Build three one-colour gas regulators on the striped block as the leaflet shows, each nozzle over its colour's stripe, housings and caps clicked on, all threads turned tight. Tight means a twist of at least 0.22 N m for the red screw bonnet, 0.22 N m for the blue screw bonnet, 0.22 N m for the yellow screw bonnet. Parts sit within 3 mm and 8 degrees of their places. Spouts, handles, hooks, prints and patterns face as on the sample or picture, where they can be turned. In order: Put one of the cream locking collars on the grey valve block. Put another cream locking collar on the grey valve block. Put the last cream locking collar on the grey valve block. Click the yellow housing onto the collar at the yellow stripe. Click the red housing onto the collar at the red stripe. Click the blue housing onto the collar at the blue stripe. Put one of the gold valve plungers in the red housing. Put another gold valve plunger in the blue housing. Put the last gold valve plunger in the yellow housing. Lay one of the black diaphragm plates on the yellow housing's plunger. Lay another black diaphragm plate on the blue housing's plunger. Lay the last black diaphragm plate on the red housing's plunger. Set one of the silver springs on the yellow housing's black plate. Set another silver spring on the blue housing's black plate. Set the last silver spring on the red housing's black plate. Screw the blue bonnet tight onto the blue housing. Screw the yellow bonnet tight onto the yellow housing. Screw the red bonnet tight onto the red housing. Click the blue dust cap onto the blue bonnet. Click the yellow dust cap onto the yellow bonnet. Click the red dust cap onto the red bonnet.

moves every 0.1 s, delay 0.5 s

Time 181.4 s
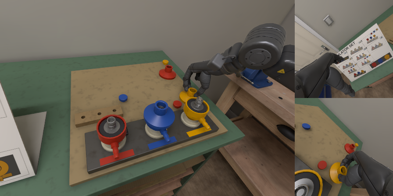C543 R544574342500600500451500587023t515526624i524564625m506565625r491541557l479541552e622549284 L386503241500600500536500407096t515512623i521394624m504394625r487393622l472396602e391509163 E478530

R500474500501493500500
R500462498500487500500
R499453494500480500500t500510498m500494498e494488508
R497451490500477500500t500511497i499496499e491486508
R497465488500482500500t500513497i499495499m499493497e494489504
R498482488500489500500
R499492490500493500500t501512497
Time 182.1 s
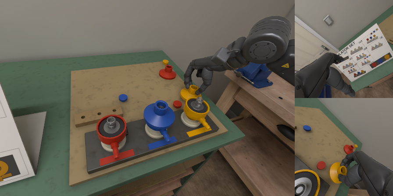C543 R544569342500600500448500585023t515526624i524564625m506565625r490543556l478542551e621548285 L386503241500600500536500407096t515512623i521394624m504394625r487393622l472396602e391509163 E478530

R498493490500495501500
R497494490500495500500
R496493489500494499500e494509510 Le500500501
R497493490500494500500e489520517 Le500500501
R498494491499494500500e486524520
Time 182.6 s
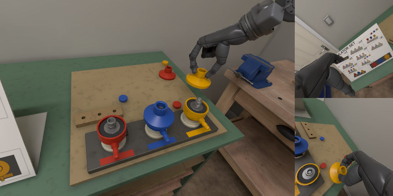C543 R543551338501600500425500566023t515526624i524564625m506565625r490543556l478542551e618543288 L386504241500600500536500407096t515512623i521394624m504394625r487393622l472396602e391510163 E478530

R499493490500494500500e485523519
R498494484500492500500e481526521
R495495474500487500500e476529523
R493496465500483500500e473527523
R493499465500483500500e480519515
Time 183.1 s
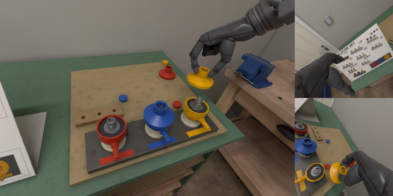C543 R542548333501600501418500557023t515526624i524564625m506565625r490543556l478542551e616546291 L386503241500600500536500407096t515512623i521394624m504394625r487393622l472396602e391509163 E478530

R494505470500486500500e489514507
R497508481499491500500e494512503
R499510490e495514502
R500508497e496511501
R500506500e497508501
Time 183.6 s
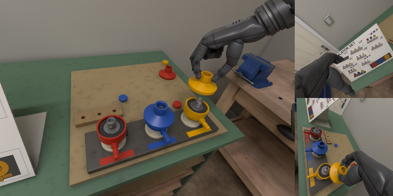C543 R540546323500600500409500541023t515526624i524564625m506565625r490543556l478542551e606559302 L386503241500600500536500407096t515512623i521394624m504394625r487393622l472396602e391509163 E478530

R500503500e497505501
hold
hold
hold
Rt500512497
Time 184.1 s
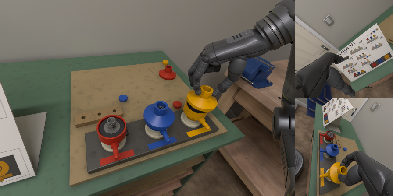C543 R538550314500600500404500528023t515526624i524564625m506565625r490543556l478542551e602566304 L386504241500600500536500407096t515512623i521394624m504394625r487393622l472396602e391509163 E478530

hold
hold
hold
hold
R500501499
R499503499
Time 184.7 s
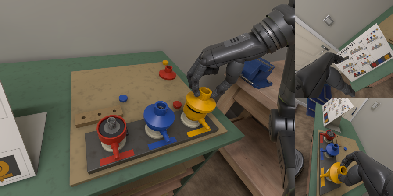C543 R538551314500600500404500528023t515526624i524564625m506565625r490543556l478542551e602568304 L386504241500600500536500407096t515512623i521394624m504394625r487393622l472396602e391510163 E478530

R499505499
R499505499e497507501
R500505499e495509502
R500505499e495509502
R501505500e496508500
R501503499e497506500
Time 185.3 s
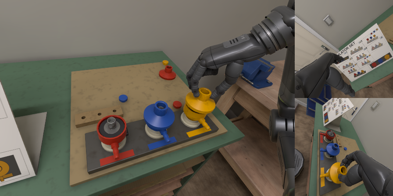C543 R538552314500600500404500528023t515526624i524564625m506565625r490543556l478542551e602568304 L386504241500600500536500407096t515512623i521394624m504394625r487393622l472396602e391510163 E478530

R501501499
hold
R501499499
hold
hold
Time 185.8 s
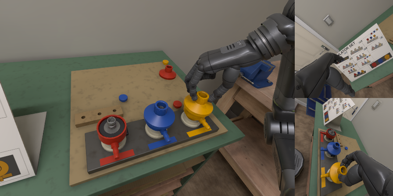C543 R537555314500600500404500528023t515527624i524564625m506565625r490543556l478542551e600572304 L386503241500600500536500407096t515512623i521394624m504394625r487393622l472396602e391509163 E478530

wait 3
R500499499501523500500e527480484
R500500499501546500500t500512497m500492497e546457470
R501500499501558500500t501514497e539449473
R501500499500556501500t502513497m500491497e513456491
R501500500500548501500t503512497i499494498e499466503
R501500500500537501500e491474508
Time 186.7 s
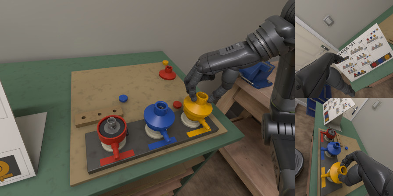C543 R537555314500600500404500528023t514527624i524564625m506565625r490543556l478542551e600573304 L386504241500600500536500407096t515512623i521394624m504394625r487393622l472396602e391510163 E478530

R501500499500531500500e489474508
R501500498500529499500e493466503
R501500498500529499500e495458496 Le500500500
R501500498500529500500e495453491
R501500498500530500500t503511497m500490496e492453491
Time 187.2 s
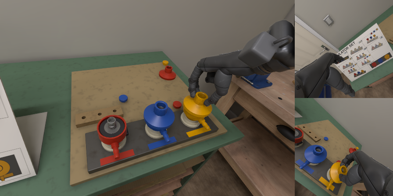C543 R537555314500600500460500591022t513528624i524564625m506566625r490543556l478542551e612552297 L386504241500600500536500407096t515512623i521394624m504394625r487393622l472396602e391510163 E478530

R501500498499531500500e487453491
R500500498499538500500e479447490
R500500498499546500500e470442488
R500500498500552499500e463444488
R500500498500556499500e460452489
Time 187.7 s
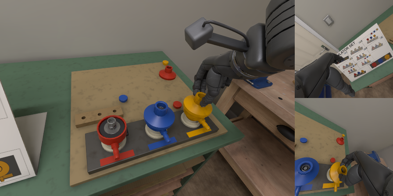C543 R537556314500600501511500599022t513528624i524564625m506566625r490543556l478542551e608534297 L386504241500600500536500407096t515512623i521394624m504394625r487393622l472396602e391510163 E478530

R500500498500558500500e460462492
R500500498499559500500t501510498m500492497e465473495
R500500498499560500500t500505499i499497499m500496499e471482498
R500500498499558500500t499500500i500501500m500501500
R500500498500542500500t500499500
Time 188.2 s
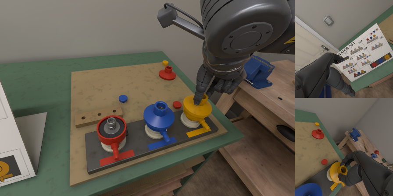C543 R537556315500600500574500567022t515528624i524564625m506565625r490543556l478542551e597508292 L386504241500600500536500407096t515512623i521394624m504394625r487393622l472396602e391510163 E478530

Rt500499500i500502500m500502500
R500499499500489501500t500498500i500502500m500503500e500498498
R500499499500464501500t500497500i500504500m500504500
R501499499500450500500t500490500i500511500m500510500r500498504l500498504
R501500499500446500500t500485500i500515500m500514500r500499504l500499503e521507496
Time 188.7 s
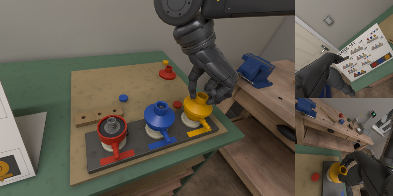C543 R538555314500600500595500470024t515526624i524565625m506566625r490543556l478542551e581495289 L386504241500600500536500407096t515512623i521394624m504394625r487393622l472396602e391509163 E478530

R501499500500445500500t500482500i499518500m500518500r500498507l501498506
R501499500500445500500t500482500i499518500m500518500
R501500500500445500500t500486500i500514500m500515500r500500504l500500503e539531501
R501500500500445500500r500500502l500500502
R501500500500446500500r500500502l500500502e543548501
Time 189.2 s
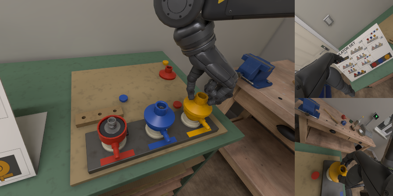C543 R538556314500600500600500494034t515522624i524571625m506571625r490543557l478541551e583496289 L386504241500600500536500407096t515512623i521394624m504394625r487393622l472396602e391509163 E478530

R501499499500445500500i500501500e542556500
R501500499500445500500e539560496
R501499500500446500500r500499501
R501500500500445500500
R501499500500445500500
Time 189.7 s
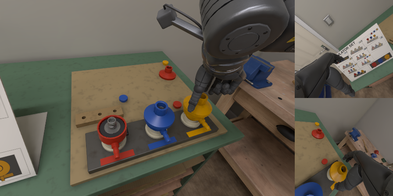C543 R537556314500600500561500580083t515498624i524595625m506596625r490541564l478540558e601508288 L386504241500600500536500407096t515512623i521394624m504394625r487393622l472396602e391510163 E478530

R501499499500445500500
R500499500500445500500
R500505500501460500500
R500512500501481501500t500502500i500499500m500498500
R500516500t500506500i500495500m500495500
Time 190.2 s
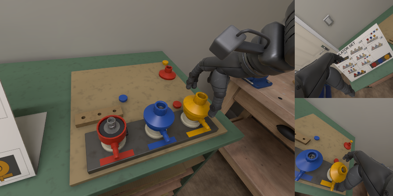C543 R537556314500600500468500595085t515497624i524597625m506597625r490540566l479539559e619535284 L386504241500600500536500407096t515512623i521394624m504394625r487393622l472396602e391510163 E478530

R500515499m500495500
R500510499t500506500i500495500m500495500
Rt500505500i500495500m500495500
Rt500505500i500495500m500495500
Rt500501500i500495500m500499500
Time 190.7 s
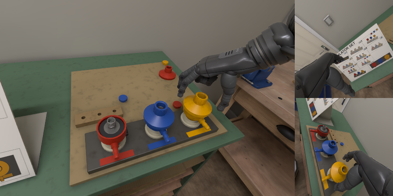C543 R537558314500600501412500548084t515497624i524596625m506597625r490540566l479539559e624545279 L386504241500600500536500407096t515512623i521394624m504394625r487393622l472396602e391510163 E478530

Rt500504500i500499500m500498500
Rt500510500i499497500m500496500r500501498l500500499
R501499500t501516500i499494500m500493500r500500497l501500497
R501499500500507500500t501520499i499491500m500491499r500500497
R500499500500526499500t501521499i499490500m500490499r500500497
R500500500500545499500m500489499r500500497l500500498
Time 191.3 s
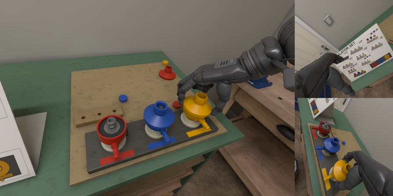C543 R537562314500600500412499548070t515504624i524588625m506590625r490540566l479539559e625546278 L386504241500600500536500407096t515512623i521394624m504394625r487393622l472396602e391510163 E478530

R500500500500554500500t501521499i499488500m500488499r500500497l500500498
R500499500500555501500r500500497l500500498e481470521
R501500500500556500500r500500497l500501498
R501500500500558500500
R501500500500559500500t500521498r500501498l500501498
R501500499500558500500e454455522
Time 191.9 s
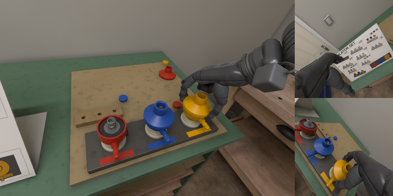C543 R537563314501600500440500580067t515507624i524588625m507590625r490540561l479539555e624545280 L386504241500600500536500407096t515512623i521394624m504394625r487393622l472396602e391510163 E478530

R501500499499558500500e455447508
R501499499500559500500t499516499i499491500m499491499e458446498
R502499498500559500500t500505500i500497500m500497500e460456496
R502499498500555500500t500499500i500501500m500501500e467469496
R501499498500536500500i500501500m500501500
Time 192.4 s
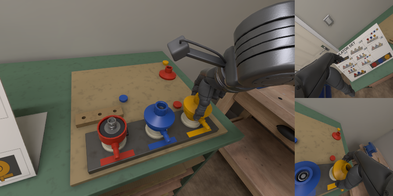C543 R537563314500600500535500594067t516507625i525588625m507590625r491540558l479541552e609527293 L386504241500600500536500407096t515512623i521394624m504394625r487393622l472396602e391510163 E478530

R501499498500512501500t499499500i499502500m500502500
R501500499499480501500t499498500i499502500m500502500
R501500499499456501500t499494500i499505500m500505500r500500502l500500502e525511494
R501500499500444500500t498491500i500506500m499506500r500498503l501498503
R501499499500442501500t499494500i500504500m499504500r500499506l500499505e543526487
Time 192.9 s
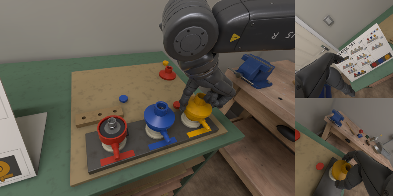C543 R538563314501600501597499522070t517505624i525590625m507591625r491541557l479541552e589504294 L386504241500600500536500407096t515512623i521394624m504394625r487393622l472396602e391509163 E478530

R501499500500442500500i499502500
R501499500500442500500l500500503e548554490
R501500500500441500500r500500502
R502500500500442500500l500500502e541562482
R501499500500443500500r499500502
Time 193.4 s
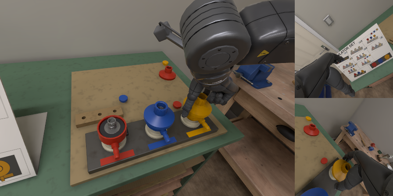C543 R537563314500600500571500570084t515497625i525596625m507597625r491540560l479540554e595507293 L386504241500600500536500407096t515512623i521394624m504394625r487393622l472396602e391510163 E478530

R501500499500444500500t500502500i500497500m500498500r499501502
R500500499500445500500t500504500i500495500m500495500
R500499500500446501500t500504500i500495500
R500499501500462501500t500504500i500495500m500495500
R500499501500483501500t500504500i500495500m500495500
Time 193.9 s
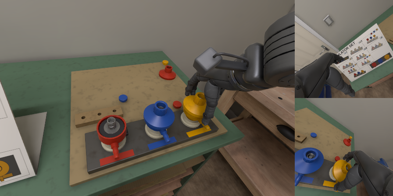C543 R537563314500600500477500597086t515496625i523597625m506597625r491539565l478539559e618533286 L386504241500600500536500407096t515512623i521394624m504394625r487393622l472396602e391510163 E478530

Rt500504500i500495500m500495500
Rt500504500i500495500m500495500
Rt500502500i500498500m500499500
Rt500510500i500495500m500496499r500500498l501500499
Rt500518500i500491500m500492499r500500497l501500497
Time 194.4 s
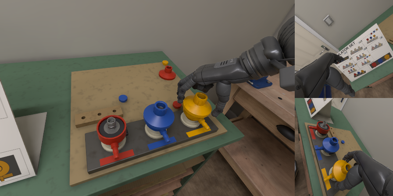C543 R537563314500600500413500549075t515501625i523591625m506591625r490540566l478540559e625546278 L386504241500600500536500407096t515512623i521394624m504394625r487393622l472396602e391510163 E478530

R501500499500508500500t501521499i499490500m500490499
R500500499500526499500t501522499i499488500m500488499r500500497
R500500499500542499500r500500497l501500498
R500500500500549500500t501520499i499487500l501501498e490480511
R501500500500551500500t502520499r500500497l500501498
R501499499500551500500
R501500499500551500500r500501497l500500498
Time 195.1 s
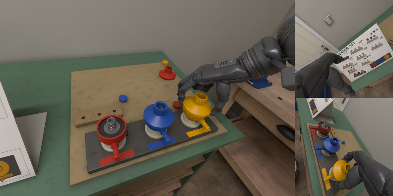C543 R537563314500600500414500551068t515505625i524588625m506589625r490540564l479540557e625546278 L386504241500600500536500407096t515512623i521394624m504394625r487393622l472396602e391510163 E478530

R501500499500551499500e463459527
R501500499500551499500r500501498l500501498
R500500499499552499500e456459520
R500500498499551499500r500501498l500501498e459458511
R501499498499551499500e462457502
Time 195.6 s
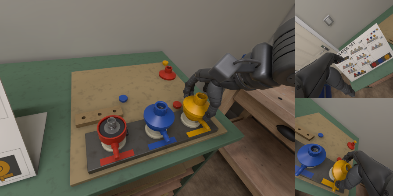C543 R537563314499600500479500598068t515506625i524588625m506589625r490540560l479541554e619536285 L386504241500600500536500407096t515512623i521394624m504394625r487393622l472396602e391510163 E478530

R501500498500551500500t500512500i499492500m500493499r500501500e464462497
R501500498500551500500t500502500i500499500m500499500r500500501l500500501e468470497
R500499498500543500500t499499500i500501500m500501500r500499501
R500499498499525500500t499499500i500501500m500501500e487490500
R501500498499501500500t499498500i499501500m500502500
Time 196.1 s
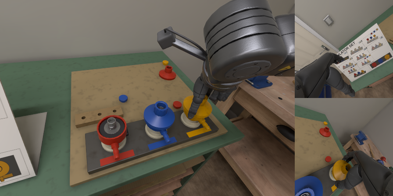C543 R537563314500600500563500578068t516506625i524588625m506589625r490541557l478542552e600516295 L386504241500600500536500407096t515512623i521394624m504394625r487393622l472396602e391510163 E478530

R501499499499475501500t499498500i499502500m500502500
R501499499500458501500t499493500i499507500m500507500r500500502l501499502e523511494
R501499500500451500500t499494500i500507500m500505500l500499502
R501500499500449500500r500500504l501497504e535520489
R501500500500449500500i500501500r500499504
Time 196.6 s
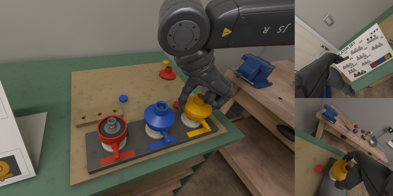C543 R538563314501600500599499514072t517504625i525590625m507591625r490541557l478542552e586503295 L386504241500600500536500407096t515512623i521394624m504394625r487393622l472396602e391510163 E478530

R501499499500449500500i500499500l500500502e543539490
R501499499500450500500r500500502l500500502e541550492
R501500500500450500500r500500502
R501500500500450500500r500500502e534553484
R501499500500450500500r500500502l501500502
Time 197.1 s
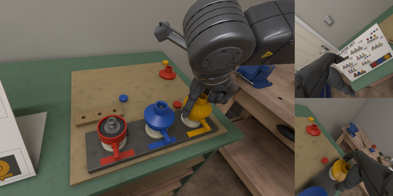C543 R537563314500600500570500572085t515497625i524598625m507597625r490541560l478540554e598509292 L386504241500600500536500407096t515512623i521394624m504394625r487393622l472396602e391509163 E478530

R501500500500450500500r500500502
R501499500500450500500t500504500i500495500m499496500
R501499500500449500500m499495500l500500501
R500499500500457501500t500504500i500495500m500495500
R500500500501475501500t500504500i500495500m500495500
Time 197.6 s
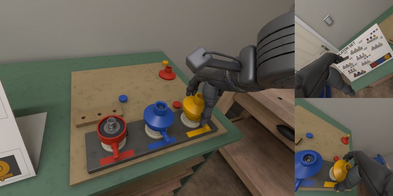C543 R537563314500600500487500599085t515496625i524597625m507597625r490540564l478539558e618533286 L386504241500600500536500407096t515512623i521394624m504394625r487393622l472396602e391510163 E478530

Rt500504500i500495500m500495500
Rt500504500i500495500m500495500
Rt500504500i499500500m500501500
Rt500504500i500497500m500498499
Rt501512500i499493500m500493499r500500497l500500498
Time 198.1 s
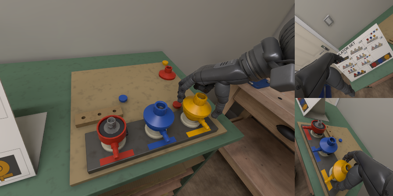C543 R537563314500600500416500555077t515500625i524592625m506592625r490540566l479539560e625546278 L386504241500600500536500407096t515512623i521394624m504394625r487393622l472396602e391510163 E478530

R500499500500501500500t501519499i499488500m500488499l501500497
R500499500499517500500t501519499r500500497
R500499499499537500500t501521499i499487500m500488499r500500497l501501497
R500499499500550499500e492482510
R500499499500554499500r500500497l500500498
R501499499500555500500t502520499r500500497l500500498
R501500499500554500500e469459526
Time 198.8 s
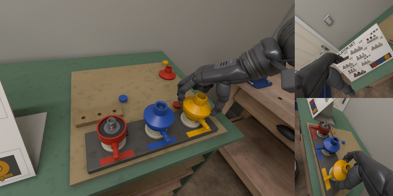C543 R537563314500600500413500549069t515505625i524588625m506589625r490540564l479539558e625546278 L386504241500600500536500407096t515512623i521394624m504394625r487393622l472396602e391510163 E478530

R501499499500555499500r499501497l500501498
R501499499500554499500
R500500498500555499500e454460523
R500499498499555499500r500501499l500501499e456455511
R501499498499554499500e459455501
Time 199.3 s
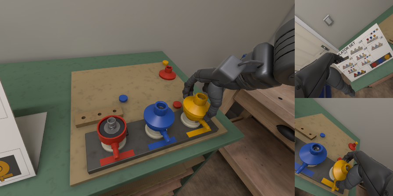C543 R537563314499600500475500597068t514506625i524588625m506589625r491540560l479539554e620537284 L386504241500600500536500407096t515512623i521394624m504394625r487393622l472396602e391510163 E478530

R501499498500554500500e462461497
R501499498500555500500r500501499l500501499e466470498
R500499498499555500500e472479500
R500499498499555500500
R500499498499555500500e486494502 L501499499
